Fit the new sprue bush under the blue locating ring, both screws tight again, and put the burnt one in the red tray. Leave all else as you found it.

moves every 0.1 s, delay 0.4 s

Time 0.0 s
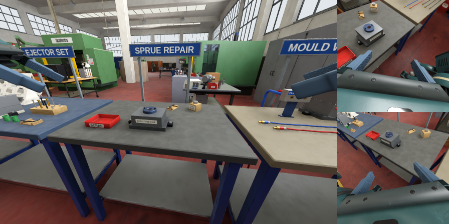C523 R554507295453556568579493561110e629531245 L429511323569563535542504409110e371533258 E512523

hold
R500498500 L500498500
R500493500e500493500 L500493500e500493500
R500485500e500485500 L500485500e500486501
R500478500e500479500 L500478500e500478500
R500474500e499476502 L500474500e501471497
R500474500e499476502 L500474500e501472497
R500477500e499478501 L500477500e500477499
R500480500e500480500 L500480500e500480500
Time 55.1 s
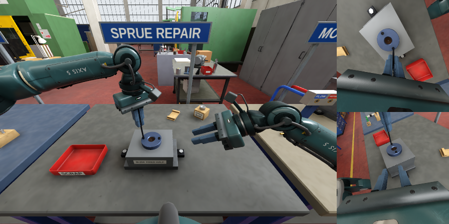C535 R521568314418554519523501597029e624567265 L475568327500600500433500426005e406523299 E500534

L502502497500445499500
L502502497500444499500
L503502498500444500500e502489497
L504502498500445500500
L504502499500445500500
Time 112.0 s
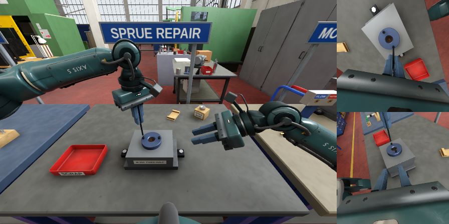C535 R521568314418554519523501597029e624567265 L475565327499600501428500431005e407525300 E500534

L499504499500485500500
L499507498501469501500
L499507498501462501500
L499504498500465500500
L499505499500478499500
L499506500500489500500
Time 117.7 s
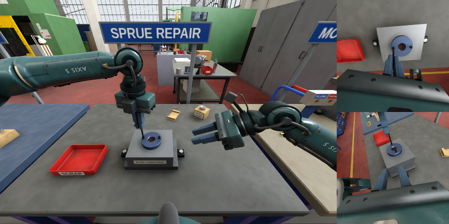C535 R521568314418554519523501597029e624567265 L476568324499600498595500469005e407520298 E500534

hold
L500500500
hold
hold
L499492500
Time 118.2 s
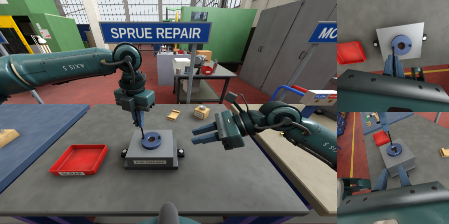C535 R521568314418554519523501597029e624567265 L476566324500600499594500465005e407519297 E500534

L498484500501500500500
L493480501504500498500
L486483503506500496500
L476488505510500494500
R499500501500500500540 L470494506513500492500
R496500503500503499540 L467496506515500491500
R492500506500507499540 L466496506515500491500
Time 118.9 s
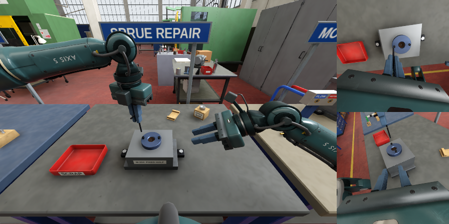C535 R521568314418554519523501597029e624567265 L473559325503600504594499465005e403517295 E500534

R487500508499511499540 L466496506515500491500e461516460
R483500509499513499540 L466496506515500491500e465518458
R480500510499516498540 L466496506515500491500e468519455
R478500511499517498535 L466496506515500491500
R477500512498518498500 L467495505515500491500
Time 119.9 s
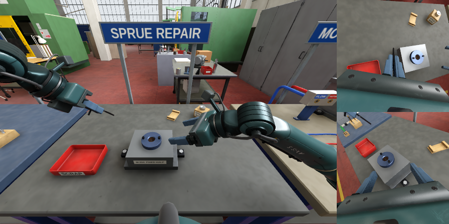C535 R506569322433558546557502582100e609571284 L439554331533579552591488461005e369535254 E500534

R482500498499517499500 L485498502506500496500
R482500498498517499500 L489498502505499497500
R483500498498517498500e456485521 L494499501
R483500498499517498500e461475520
R484500500499517498500e462475516 L500500500
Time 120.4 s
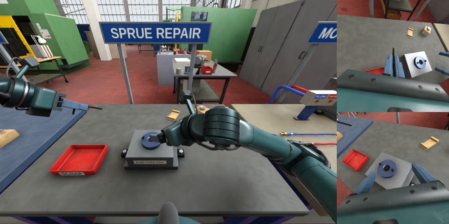C535 R495568323451561563580502560100e587572299 L428552333540565565590485459005e366540238 E500534

R485501501499516498500e464476512
R488506503499512499500e477479508
R491512506499508499500e489484505
R494517509499504500500e497489502
R496519509500502500500e504490502
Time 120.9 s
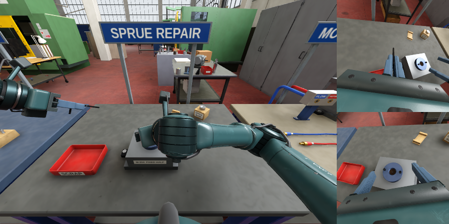C535 R487569322474564573594500533100e566561308 L426552333540563567590485460005e366541236 E500534

R498517509e506492501
R499513507e504497500
R500508504e503498500
hold
hold
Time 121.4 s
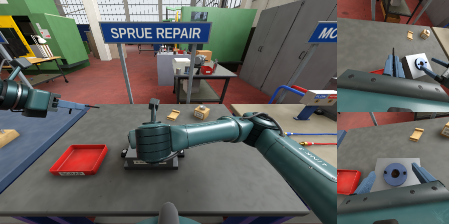C535 R483577326481564574597500525100e564555309 L426552333541563567590485459005e366541236 E500534

hold
R500508500500500500496e501498500
R500517501e504494501
R500518501e503493501
R500513500e502495501
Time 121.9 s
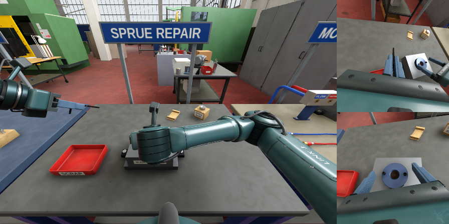C535 R483579328481564574597500525100e564554309 L426552333541563567590485459005e366541236 E500534

R500506500e500498500
Re500499500
hold
R500500500500500500460
R500500500500500500460
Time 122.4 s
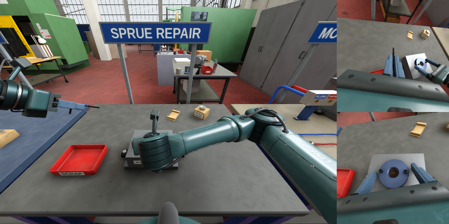C535 R483586328481564574597500525096e565552310 L426552333541563567590485459005e366541236 E500534

R500500500500500500460
R500500500500500500460
R500500500500500500490
R500500500500500500490
R500500500500500500490
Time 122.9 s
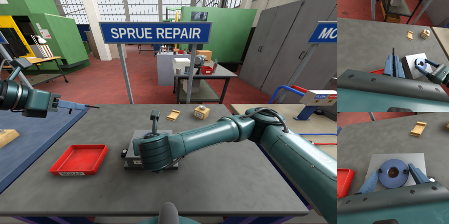C535 R483586328481564574597500525080e565552310 L426552333540563567590485459005e366541236 E500534

R500499500
R500498500
R500497500e501494501
R500496500e499490501
R499495500e501487502
R499495500e499489501
R500496500e502492501
hold
R500496499
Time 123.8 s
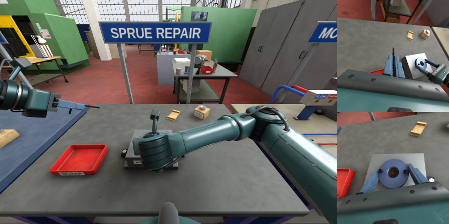C535 R484585328481565574597500525079e565548310 L426552333541563567590485459005e366541236 E500534

hold
R500496499
hold
hold
R500498499
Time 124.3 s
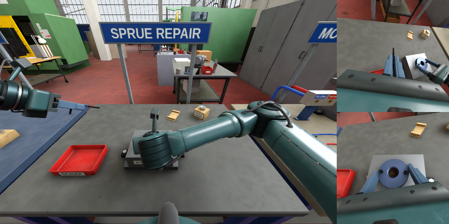C535 R483584328481565574597500525079e565547310 L426552333540563567590485459005e366541236 E500534

hold
hold
R500498500
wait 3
R500492500
R501486500
R505483504500498500500
R510485510500495500500
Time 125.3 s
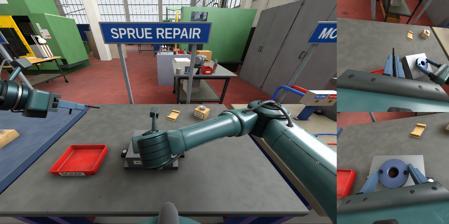C535 R483583328481565574597500525079e565546310 L426552333541563567590485459005e366541236 E500534

R519491519501491500500
R526498526501489501500
R531502530500488501500
R531503529500487500500
R530503529500487499500
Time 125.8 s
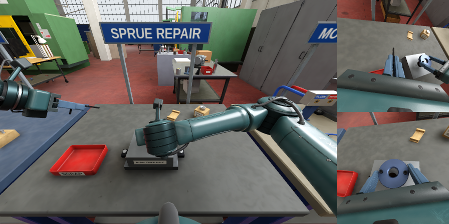C535 R487577332476565572595499532079e574543309 L426552333541563567590485459005e366541236 E500534

R530503529500487500500e540498478
R530503529500487500500e534496479
R530503529501487500500e528495481
R530503528500487500500e521497484
R529502528500487500500e517496487
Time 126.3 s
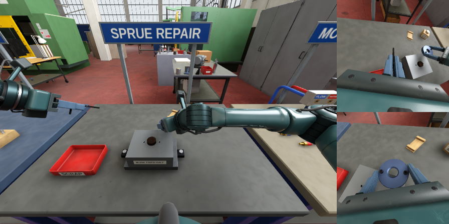C535 R503579348460565564585500553079e599545299 L426552333541563567590485459005e366541236 E500534

R527506524501489500500
R523513520501490500500
R515523514501493500500
R509528509501496500500
R504533503
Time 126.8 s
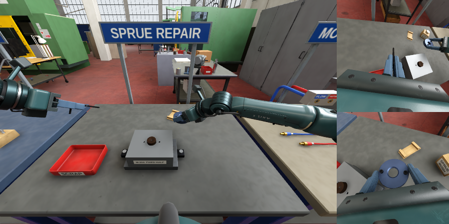C535 R518582362446565554571500570079e609543291 L426552333540563567590485459005e366541236 E500534

R501532500500499500500
R500529498
R500523498
R500517499
R500512499
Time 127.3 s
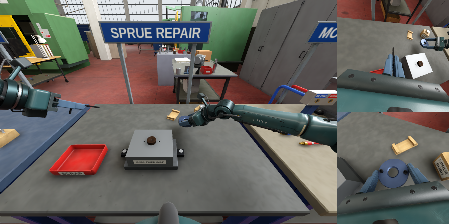C535 R523595367443564550566500575079e610548290 L426552333540563567590485460005e366541236 E500534

R500507500
R500504499
R500502499
R500504499e499499501
Re499499501
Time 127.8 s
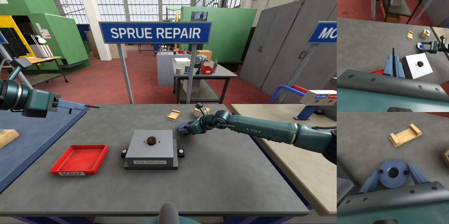C535 R523606367442565550566500575079e609554290 L426552333540563567590485460005e366541236 E500534

hold
hold
hold
R500503500499500500519
R500499500500500500500
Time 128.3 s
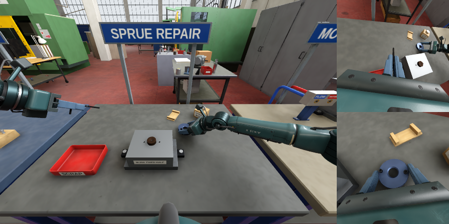C535 R523606367442564551566500575079e609554291 L426552333540563567590485459005e366541236 E500534

R500490500
R500480500
R499471498
R496464496500500500462
R491459489e505480498
R485460480e503481499
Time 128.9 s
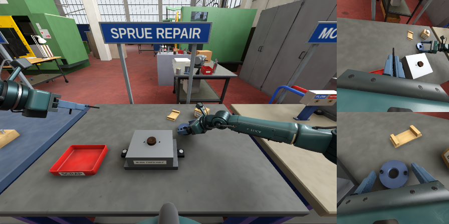C535 R523602367442564551566500575098e609553290 L426552333541563567590485459005e366541236 E500534

R480463473499499500500e500482501
R476467469
R473473465500499500500
R470479462500499500500
R469485460500499500500
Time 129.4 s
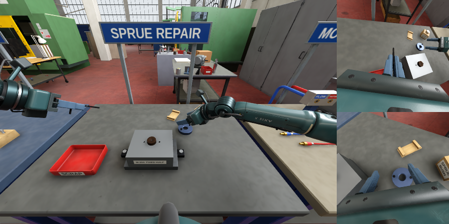C535 R517583359442564550565500576071e611544290 L426552333541563567590485459005e366541236 E500534

R469488459500498500500
R469489459e485490512
R469489461
R472494467499499500500
R476499475
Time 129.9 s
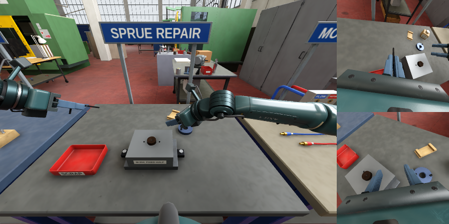C535 R503573341441564549564500577060e608540292 L426552333540563567590485459005e366541236 E500534

R482507487
R485512495
R490514501
R493513503
R496508503
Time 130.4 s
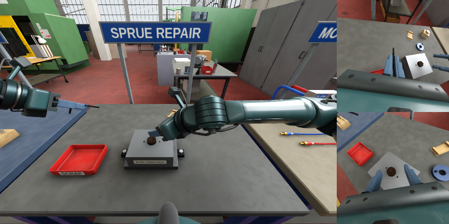C535 R489570324440565548563500578060e596537300 L426552333540563567590485460005e366541236 E500534

hold
hold
hold
R498508502500500500492
R495516504
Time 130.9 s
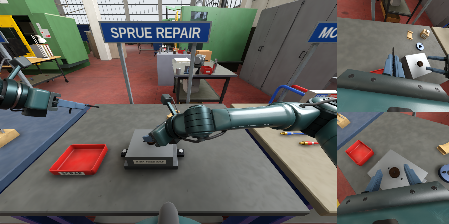C535 R485575325440565548563500578060e593540302 L426552333541563567590485459005e366541236 E500534

R494520504e495509503
R496518503501499500500e497509501
R497513502
R498509501
R499506501
hold
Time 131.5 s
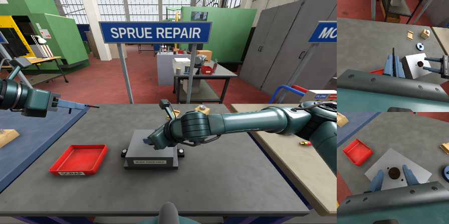C535 R483581326440565548563500578052e591544303 L426551333541563567590485460005e366540236 E500534

hold
R500500500500500500460
R500500500500500500460
R500500500500500500460
R500500500500500500463
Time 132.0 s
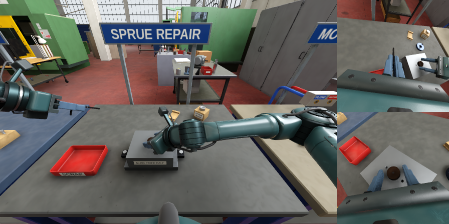C535 R483586327440564548562500579052e590548303 L426553333541563567590485460005e366541236 E500534

hold
hold
hold
hold
R500493500
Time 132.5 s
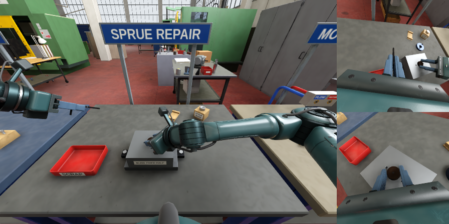C535 R483586327440564548562500579035e590548303 L426553333541563567590485459005e366541236 E500534

R500485500
R500474500
R500467500
R500460500500499500500e500471499
R500459500500497499500
R499469500499494496500
R498485500498491493500
R497495500497488491500
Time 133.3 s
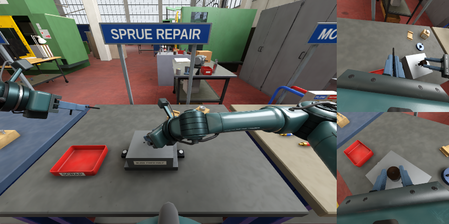C535 R483575327440564547562500579035e590539303 L426553333541563567590485459005e366541236 E500534

R497500500497486491500
R497501500497486491500
R498501500497486490500
R498501500496486490500
R498501499496486490500
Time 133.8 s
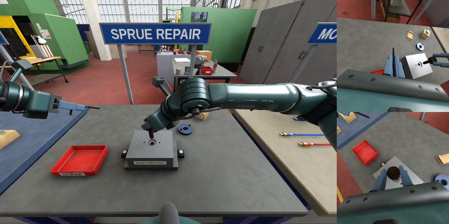C535 R482565327441572536549497587035e588530303 L426553333540563567590485460005e366541236 E500534

R498501500497486490500
R499501500498486491500
R499501499497488492500
R499501500497489492500
R499500500498491493500
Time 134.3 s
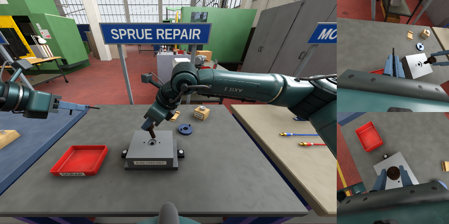C535 R481566327447583518527496596035e583529305 L426553333540563567590485460005e366541236 E500534

R499500500499492495500
R500500500499494496500
R500500500499496497500
R500499500499498498500
hold
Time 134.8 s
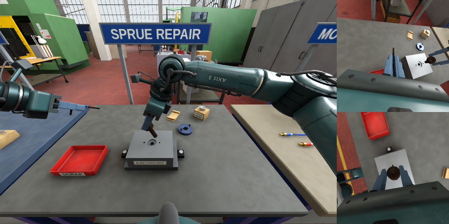C535 R480566327459591503504499600035e574528307 L426553333540563567590485460005e366541236 E500534

hold
hold
B500501500
B500504500
B499508500
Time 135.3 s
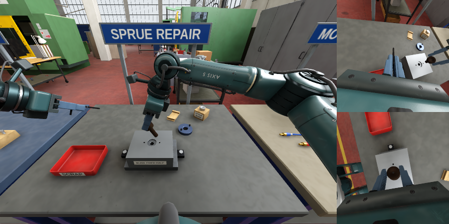C535 R480566327462593500499500600035e572527308 L426553333541563567590485459005e366541236 E500534

B498513500
B498517500
B498521500
B498524500
B497528500
B496531501
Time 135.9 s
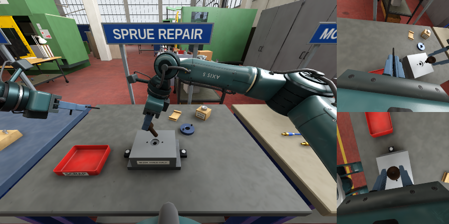C535 R480566327462593500499500600035e572527308 L426553333540563567590485460005e366541236 E500534

B496533501
B496535500
B496537500
B496539500
B496539500
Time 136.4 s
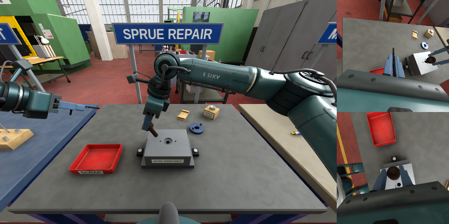C535 R480566327462593500499500600035e574527308 L426553333540563567590485460005e367541236 E500534

B496539500
B495539500
B495539501
B496538501
B497536500
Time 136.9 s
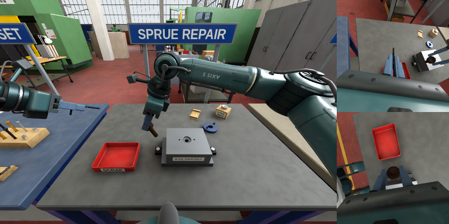C535 R480566327462593500499500600035e574527308 L426553333541563567590485459005e368541236 E500534

B497534500
B496532500
B496529500
B497525500
B498521500
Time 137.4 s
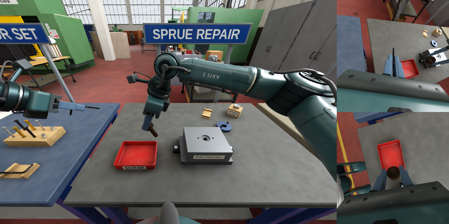C535 R480566327462593500499500600035e572527308 L426553333541563567590485459005e366541236 E500534

B498517500
B499514500
B499510500
hold
hold
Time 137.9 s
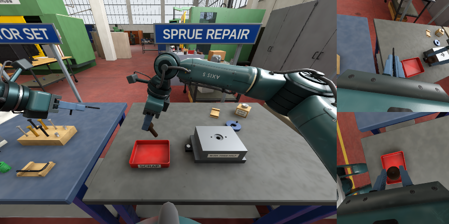C535 R480566327462593500499500600035e572527308 L426553333541563567590485459005e366541236 E500534

hold
hold
hold
R502507500
R504516501
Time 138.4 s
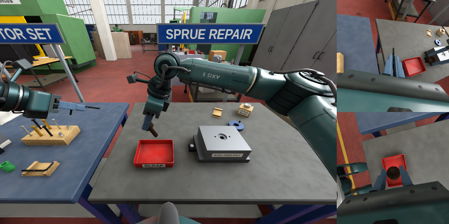C535 R480566327462593500499500600035e572527308 L426553333540563567590485460005e366541236 E500534

R505524501
R505526501
R506524501
R505521501
R504517501
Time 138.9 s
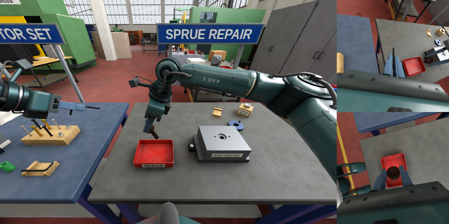C535 R481571327462592500499500600035e573529308 L426553333541563567590485459005e366541236 E500534

R503512500500501499500
R502506500
hold
hold
hold
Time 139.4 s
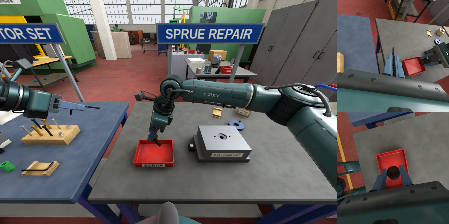C535 R483583328462593500499500600035e576536308 L426553333541563567590485459005e366541236 E500534

R503508497
R505516494
R505521495
R502520498
R500517500
R500512500
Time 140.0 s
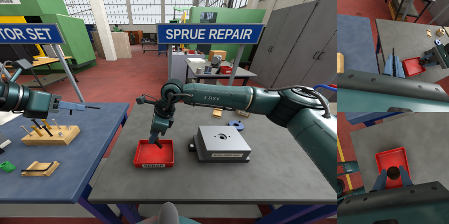C535 R484587326463593500500500600035e577537308 L426553333541563567590485459005e366541236 E500534

R500506500
R499503500
R495504500
R490507500
R488510500
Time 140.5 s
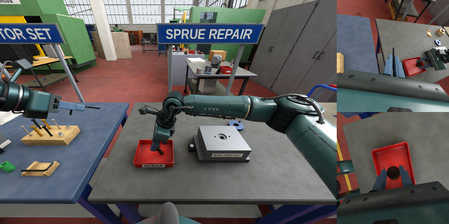C535 R485594326463593500500500600035e578541308 L426553333540563567590485460005e366541236 E500534

R490511500
R491510500
R492511500
R493511500
R495510500
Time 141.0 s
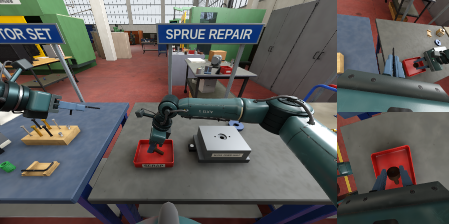C535 R480598326463593500500500600035e573543309 L426553333540563567590485460005e366541236 E500534

R497508500
R498506500
R499503500
hold
hold
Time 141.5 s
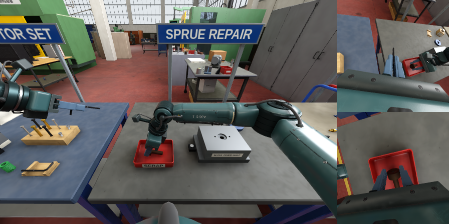C535 R477603326463593500500500600035e570546309 L426553333541563567590485459005e366541236 E500534

R500501500500500500519
R500499500
R499490500
R499479500
R500468500
R502461501500501500508
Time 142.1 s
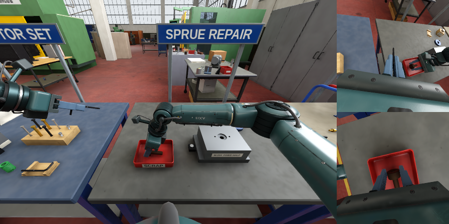C535 R477604326463593500500500600041e570547309 L426553333541563567590485459005e366541236 E500534

R505460505501503501500
R509464509501505502500e510479497
R517474516502509502500
R523484522503512503500
R528494526504515504500
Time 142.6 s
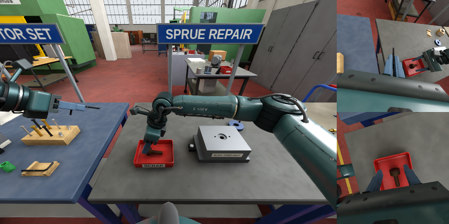C535 R477592326463593500500500600061e570541309 L426553333541563567590485459005e366541236 E500534

R530498529504517505500
R531500529504517505500
R532500529504517504500
R533500530504517504500
R533500530504517504500
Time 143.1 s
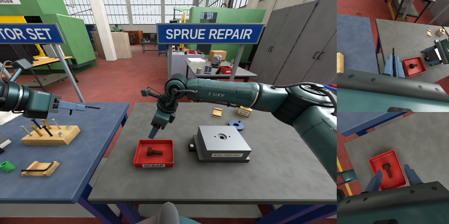C535 R488580337459590514521495598061e583534306 L426553333541563567590485459005e366541236 E500534

R533500529505518504500
R532499529505518504500
R533499529505517505500
R533499530504517505500
R534499530504517504500
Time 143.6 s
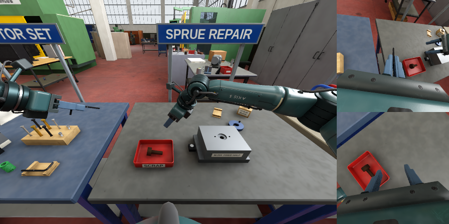C535 R505580352459585533551491586061e595536300 L426553333541563567590485459005e366541236 E500534

R533499529505517504500
R534500529505518504500e510502493
R534500529504518505500e508499494
R534498529504517505500e507501495
R534499528505517504500 Le500500500
